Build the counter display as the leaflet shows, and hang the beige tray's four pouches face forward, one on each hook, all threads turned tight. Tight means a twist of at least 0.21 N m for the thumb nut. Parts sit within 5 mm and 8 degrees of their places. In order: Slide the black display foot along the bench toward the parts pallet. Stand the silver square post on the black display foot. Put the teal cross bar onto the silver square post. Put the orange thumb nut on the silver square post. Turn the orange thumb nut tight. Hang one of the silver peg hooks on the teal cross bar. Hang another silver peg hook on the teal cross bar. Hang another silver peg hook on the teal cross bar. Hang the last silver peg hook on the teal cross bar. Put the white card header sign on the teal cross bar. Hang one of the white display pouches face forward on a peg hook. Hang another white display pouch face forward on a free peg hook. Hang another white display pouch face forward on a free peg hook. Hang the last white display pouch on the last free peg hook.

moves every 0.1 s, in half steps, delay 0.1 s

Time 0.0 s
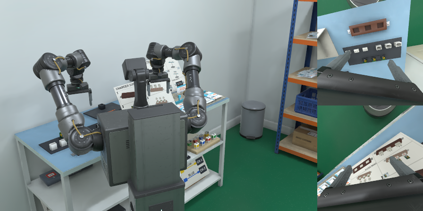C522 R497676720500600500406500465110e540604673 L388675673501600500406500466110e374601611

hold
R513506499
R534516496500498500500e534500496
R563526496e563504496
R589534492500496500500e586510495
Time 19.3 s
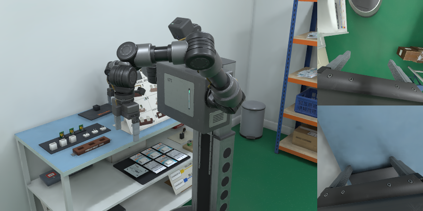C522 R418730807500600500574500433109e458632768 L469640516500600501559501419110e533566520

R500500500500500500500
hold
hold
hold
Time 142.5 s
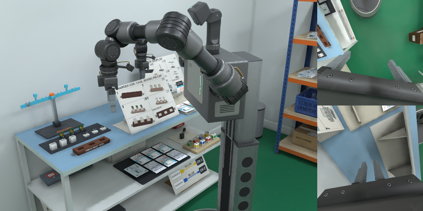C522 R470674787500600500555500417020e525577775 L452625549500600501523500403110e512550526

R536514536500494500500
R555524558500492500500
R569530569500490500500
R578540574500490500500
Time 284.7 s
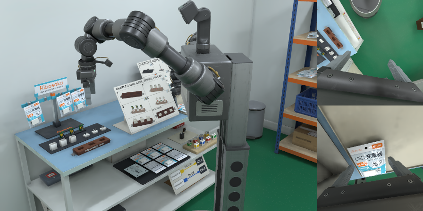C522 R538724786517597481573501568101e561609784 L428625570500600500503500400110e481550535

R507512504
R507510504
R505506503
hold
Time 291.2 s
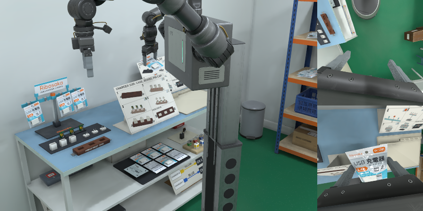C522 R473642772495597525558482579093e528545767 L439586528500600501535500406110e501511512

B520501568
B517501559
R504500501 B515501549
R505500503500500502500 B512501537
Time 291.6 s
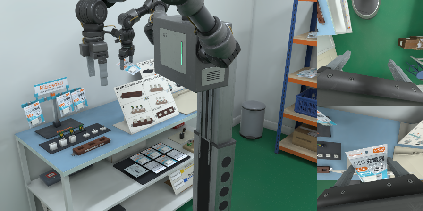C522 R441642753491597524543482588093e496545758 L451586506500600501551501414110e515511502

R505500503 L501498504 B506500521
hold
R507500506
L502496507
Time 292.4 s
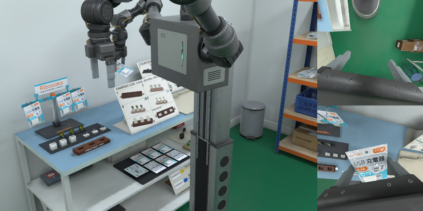C522 R436642749489597524540482590093e491545755 L454586503500600501554500416110e517511500

hold
hold
hold
R481510503500502500500
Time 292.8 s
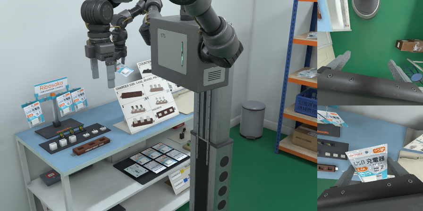C522 R436642749489597524540482590093e491545755 L454586503500600501554500416110e517511500

R456522503
R429534496
R412542490
R404548481505502505500
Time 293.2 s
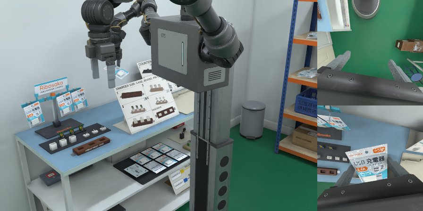C522 R424648748490597524541482590093e477550756 L454586503500600501554501416110e517511500

R403550477510502511500
R407550470514504518500
R408552464519504523500
R411554461522506528500
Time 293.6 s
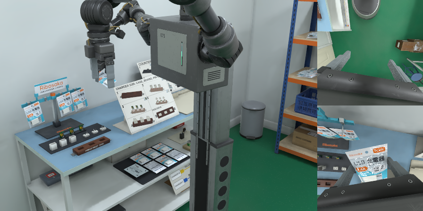C522 R405658743481593532545479587093e457560753 L454586503500600501554500416110e517511500

R412556457523506531500
R416556456523506533500
R421556453523504533500
R428552452523504533500
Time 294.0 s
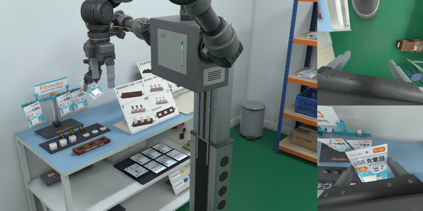C522 R388670734463581546553478582093e437575744 L454586503500600501554500416110e517511500

R428550451522504535500
R429548449522504535500e418592417
R429546447522502535500e424592402
R424542443522502535500e432594396
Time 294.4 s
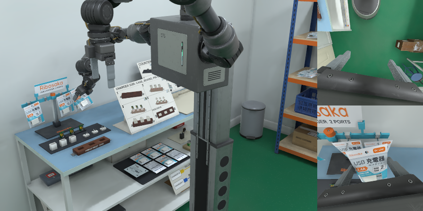C522 R373680723448563558561480577093e421593727 L454586503500600501554500416110e517511500

R422540441522502535500
R420534440520502534500
R417528437520500534500
R416520439519500532500
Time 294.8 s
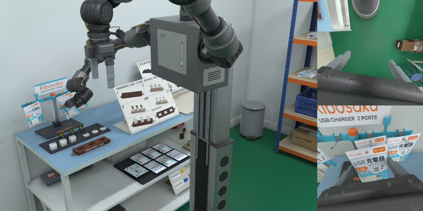C522 R357688711437541566566484573093e412610705 L454586503500600501554500416110e517511500

R416512441517498531500
R431502455512498524500
R448498468508498517500
R471496484
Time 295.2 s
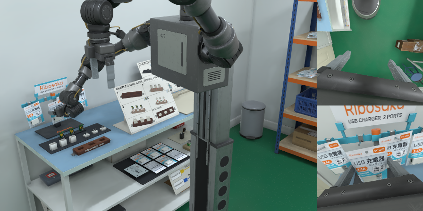C522 R343690701431524568568489572093e409617688 L454586503500600501554500416110e517511500

R489496495
hold
hold
hold
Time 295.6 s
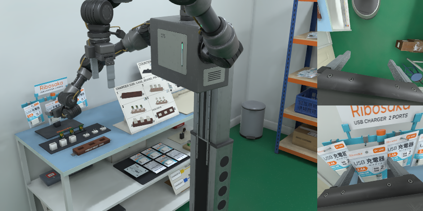C522 R342690700431523568568489573093e408617687 L454586503500600501554500416110e517511500

hold
hold
R498496501
R497492503500498498500
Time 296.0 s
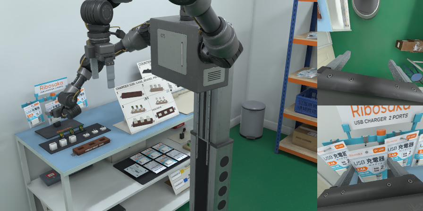C522 R342689700431523568568489573093e408617687 L454586503500600501554500416110e517511500

R495490505
R495490505500498498500
R493492504500500498500
R495492505501500496500
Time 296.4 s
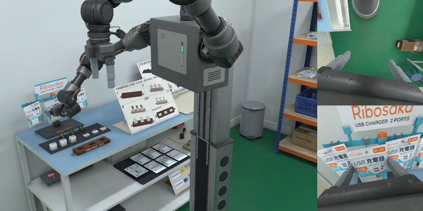C522 R341688701430524568567488573093e407614688 L454586503500600501554500416110e517511500

R494494507
R492498508
R491500510
R492500508
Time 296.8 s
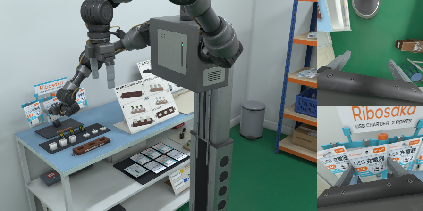C522 R339687703430524568567487573093e407613688 L454586503500600501554500416110e517511500

R492502508
R492502508
R492502506
R494502507
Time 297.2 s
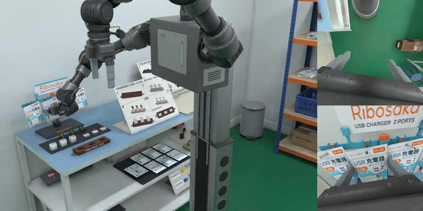C522 R337688704430524568567487573093e407613688 L454586503500600501554500416110e517511500

R495502505
R495500505
R497500503
hold
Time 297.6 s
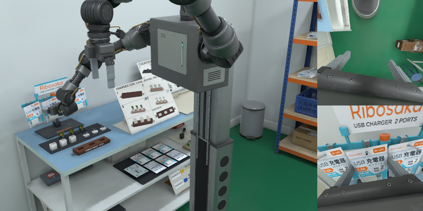C522 R336688705430524568567487573093e407613687 L454586503500600501554500416110e517511500

hold
hold
R500500500500500500513
hold
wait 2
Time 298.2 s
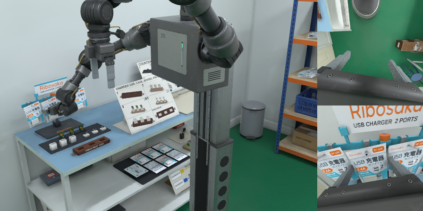C522 R336688706430524568567487573106e407613687 L454586503500600501554500416110e517511500

R506494493500500500493
R514486485
R515474483
R507462489500500500493
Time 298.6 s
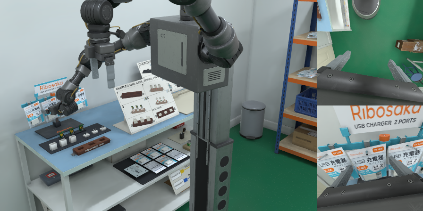C522 R338686704430525567567487573099e407612689 L454586503500600501554500416110e517511500

R499464496
R498480500501500502493
hold
R500500500500500500493
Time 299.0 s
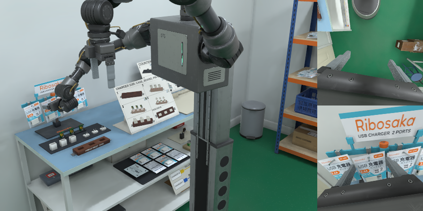C522 R338681703430524567567487574088e406610691 L454586503500600501554500416110e517511500

hold
R500500500500500500493
hold
R502500500500500500493
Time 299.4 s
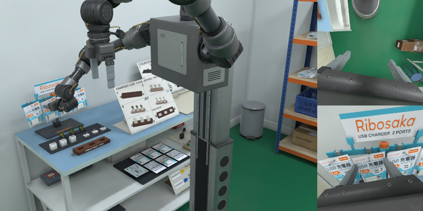C522 R338681703430524567567487574074e406610691 L454586503500600501554500416110e517511500

hold
R500500500500500500493
hold
R500500498500500500496
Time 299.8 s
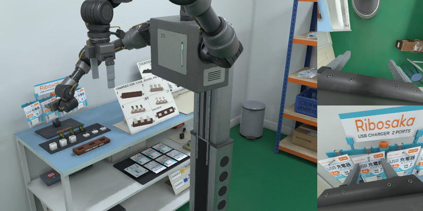C522 R338681703430524567567487574060e406610691 L454586503500600501554500416110e517511500

R498496501
R492492506
R489490512
R491494510
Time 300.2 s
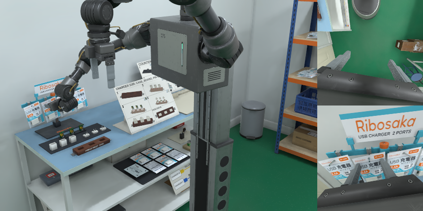C522 R337680703430524567567487573056e406609692 L454586503500600501554500416110e517511500

R494498507
R495500505
R495500503
R497500503
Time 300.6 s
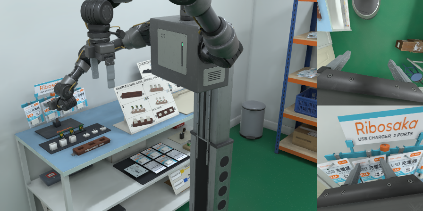C522 R335680705430524567567487573056e406608692 L454586503500600501554500416110e517511500

hold
R497500503
hold
R498500501
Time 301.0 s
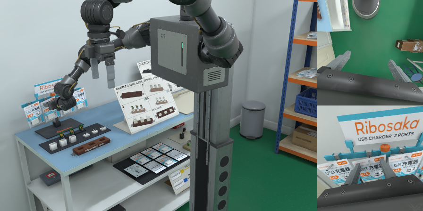C522 R335680705430524567567487573056e406608691 L454586503500600501554500416110e517511500

R500500502
R500500502
R508500494e500502494
R522498479
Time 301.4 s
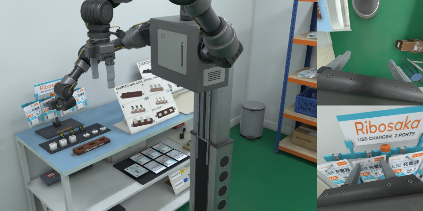C522 R335680706430524567567487573056e405608691 L454586503500600501554500416110e517511500

R530498462
R527498451
R502500443
R471502437
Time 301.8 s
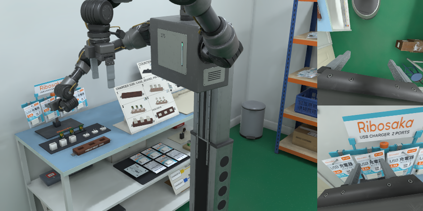C522 R340680698430524567566487574056e406612688 L454586503500600501554500416110e517511500

R447502435
R437500432
R438502445
R441504464500500500500
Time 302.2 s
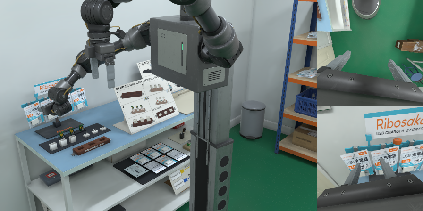C522 R330680685430524568567487573056e404613672 L454586503500600501554500416110e517511500

R449504489
R458504510
R474504520
hold
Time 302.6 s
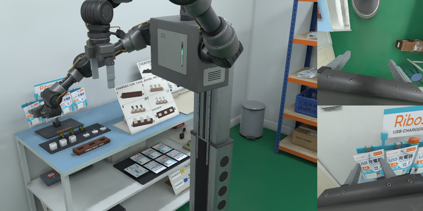C522 R320681683431524568567487573056e405615664 L454586503500600501554500416110e517511500

hold
hold
R500498500
hold
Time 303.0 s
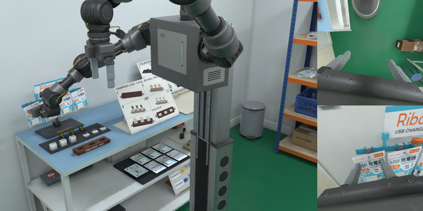C522 R319681684430524568567487573056e405615665 L454586503500600501554500416110e517511500

hold
hold
R495494505
R491490510
R491490512
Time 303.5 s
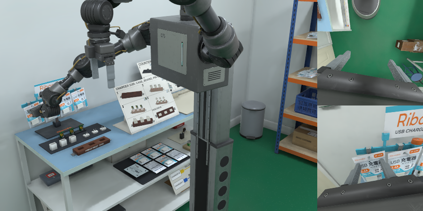C522 R319681685430524568567487573056e404614665 L454586503500600501554500416110e517511500

R496496507
R497500505
hold
R498500501
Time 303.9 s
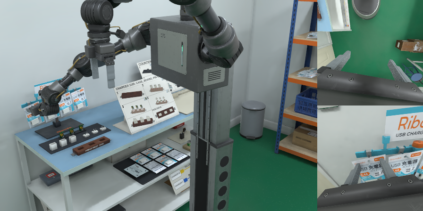C522 R317680686430524568567487573056e404614665 L454586503500600501554500416110e517511500

R498500501
hold
R500500502
hold
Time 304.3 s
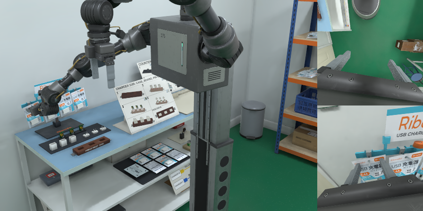C522 R317680687430524568567487573056e404614665 L454586503500600501554500416110e517511500

hold
hold
hold
R502496499
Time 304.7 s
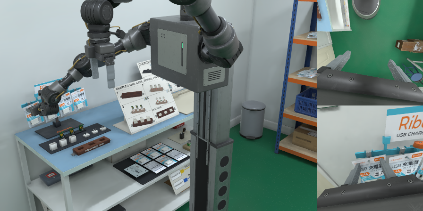C522 R317680687430524568567487573056e404614665 L454586503500600501554500416110e517511500

R508484492
R516466487
R518448501
R520442520
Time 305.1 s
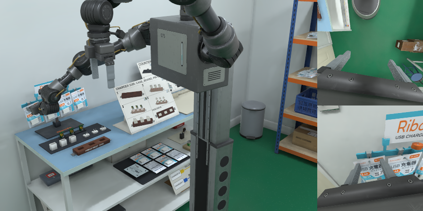C522 R319676685430524567567487573056e402608671 L454586503500600501554500416110e517511500

R528456544
R538476561e504474571
R542488571
R542490571
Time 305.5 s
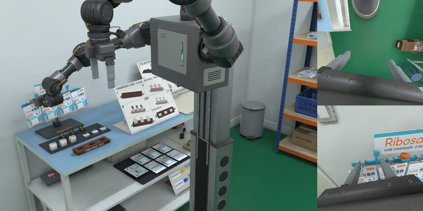C522 R325668694430524567566487574056e402602685 L454586503500600501554501416110e517511500

R544492571
R546490572
R544490569
R540490568
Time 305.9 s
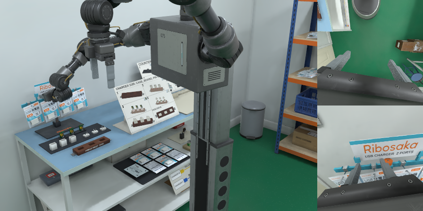C522 R333666708430524567567487573056e406599700 L454586503500600501554500416110e517511500

R530494561
R516496550
R502496532
R491496518
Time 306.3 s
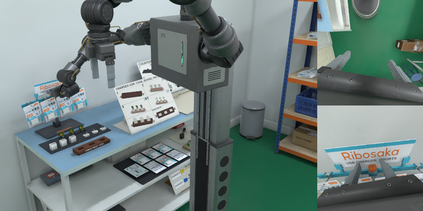C522 R338665720430524568567487573056e409595708 L454586503500600501554500416110e517511500

R487498511
R487500509
R491500510
R492500508
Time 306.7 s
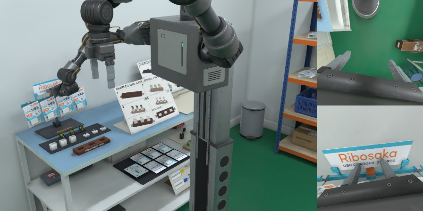C522 R336665722430524568567487573056e408593708 L454586503500600501554500416110e517511500

R497500503
R503500497
R505500495
R505500495
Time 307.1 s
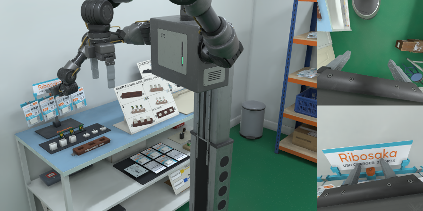C522 R336665723430524568567487573056e408593708 L454586503500600501554500416110e517511500

R507500496
R508500494
R508500494
R508500492
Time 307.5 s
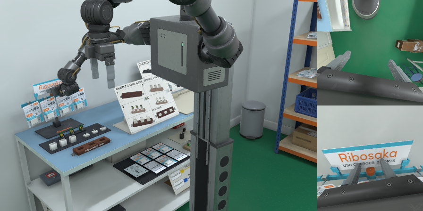C522 R337665722430524568567487573056e409594709 L454586503500600501554500416110e517511500

R517500484
R522498479
R517498484
hold
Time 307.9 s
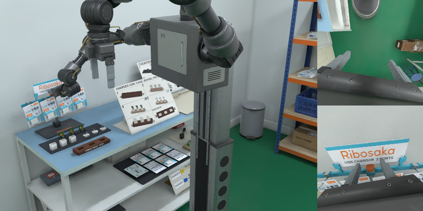C522 R340665718430524568567487573056e409597709 L454586503500600501554500416110e517511500

hold
hold
R508496492497496495510e499488506
R517488482494490490528
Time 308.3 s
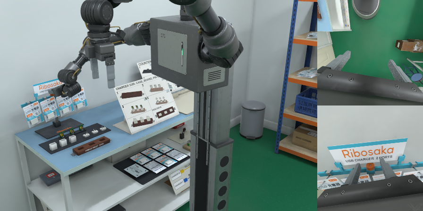C522 R341665718430524568567487573056e409596709 L454586503500600501554500416110e517511500

R524480471489482487500
R530474464486478482527
R535472461485476480500
R535474461487476480512
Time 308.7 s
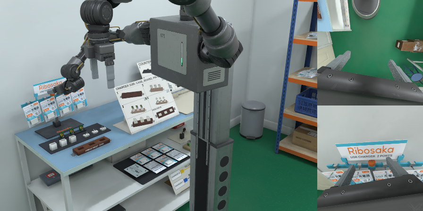C522 R346661712426537556555486582101e413587719 L454586503500600501554500416110e517511500

R529480468487480484500
R521486476490486489500
R510492486495492495500
R504496493499496498500
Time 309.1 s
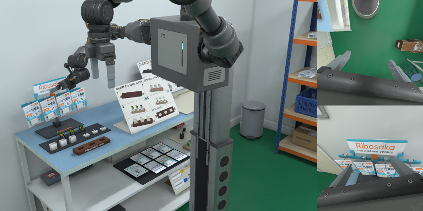C522 R351657706424548544544488589110e419581726 L454586503500600501554500416110e517511500

hold
hold
hold
hold
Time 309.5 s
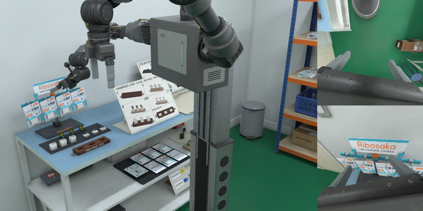C522 R351657706424548543543487590110e419581727 L454586503500600501554500416110e517511500

hold
R500500500
hold
hold
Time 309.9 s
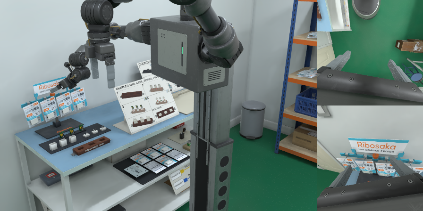C522 R351657706424548543543487590110e419581727 L454586503500600501554500416110e517511500

hold
